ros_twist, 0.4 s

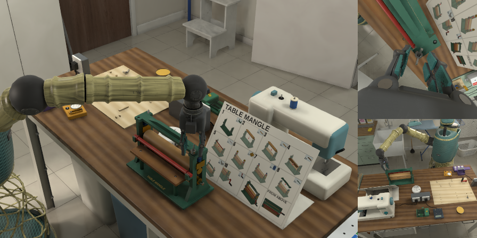R 904 -420 253, 0 0 -100, 95 -31 0, 42. Base. Camera 709 -1609 1204, 10 82 -57, 99 -13 -1

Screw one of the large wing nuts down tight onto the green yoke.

twist: {linear: {x: -0.086, y: -0.061, z: -0.001}, angular: {x: 0.00, y: 0.00, z: 0.33}}
gripper: {position: 0.042}
cmd_vel: {linear: {x: 0.000, y: 0.000}, angular: {z: 0.000}}
